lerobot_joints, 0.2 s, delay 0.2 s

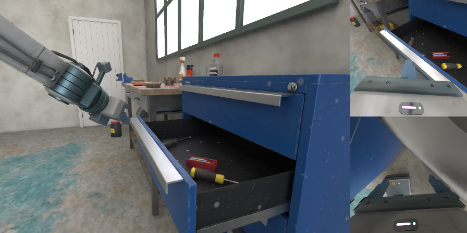R joints 25 0 90 0 -115 0, 600 -238 289, 0 0 -100, 0 -100 0, 110. L joints -33 54 89 -50 -2 -82, 423 600 188, 84 5 -54, -2 -99 -11, 0. Torso joints 879. Camera -9 234 312, 89 41 -20, 42 -91 0
{"right_j1.pos": 25.3, "right_j2.pos": 0.0, "right_j3.pos": 89.7, "right_j4.pos": -0.1, "right_j5.pos": -115.0, "right_j6.pos": 0.0, "right_grip.pos": 100, "left_j1.pos": -33.1, "left_j2.pos": 53.6, "left_j3.pos": 89.5, "left_j4.pos": -50.5, "left_j5.pos": -2.3, "left_j6.pos": -81.7, "left_grip.pos": 0, "t1.pos": 878.6}

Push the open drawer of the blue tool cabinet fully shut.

{"right_j1.pos": 25.3, "right_j2.pos": 0.0, "right_j3.pos": 89.7, "right_j4.pos": -0.1, "right_j5.pos": -114.9, "right_j6.pos": 0.0, "right_grip.pos": 100, "left_j1.pos": -20.2, "left_j2.pos": 47.3, "left_j3.pos": 71.1, "left_j4.pos": -68.7, "left_j5.pos": 23.0, "left_j6.pos": -73.5, "left_grip.pos": 0, "t1.pos": 878.6}
